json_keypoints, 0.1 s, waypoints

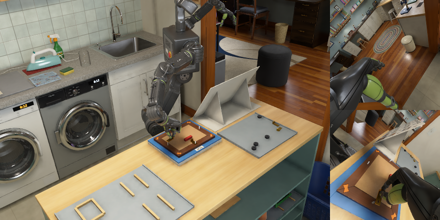R -234 -616 89, 2 1 -100, 91 42 2, 0, tips 15 40 124, 16 56 125, 7 45 63, -10 43 56, -22 41 51. L 506 338 332, 0 0 -100, -100 0 0, 96, tips 15 12 123, 21 -106 124, 4 -106 125, -13 -107 122, -28 -104 102. Base. Camera -577 -1968 1061, 20 84 -50, 96 -26 -6
{"right": {"points": [-236.2, -617.8, 209.1, -242.9, -620.4, 88.9, -224.7, -612.1, 89.4], "thumb": [15.2, 39.7, 123.8], "index": [16.1, 55.6, 125.2], "middle": [6.9, 44.9, 62.9], "ring": [-10.5, 43.3, 55.7], "little": [-22.0, 41.5, 51.2]}, "left": {"points": [505.9, 337.9, 451.6, 447.9, 337.8, 331.6, 563.9, 337.8, 331.5], "thumb": [15.0, 12.0, 123.1], "index": [21.1, -105.6, 124.2], "middle": [4.0, -106.2, 125.3], "ring": [-12.6, -106.9, 121.5], "little": [-28.1, -104.4, 102.2]}, "base": [0.0, 0.0, 0.000]}

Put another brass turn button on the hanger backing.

{"right": {"points": [-237.1, -618.3, 206.9, -243.5, -619.6, 86.7, -225.1, -611.8, 87.3], "thumb": [16.0, 49.8, 120.2], "index": [17.9, 45.0, 121.4], "middle": [6.8, 45.0, 63.4], "ring": [-10.7, 43.6, 55.4], "little": [-21.3, 40.7, 51.4]}, "left": {"points": [506.1, 338.1, 451.5, 447.9, 337.9, 331.6, 563.9, 338.0, 331.4]}, "base": [-0.4, -0.1, 0.000]}
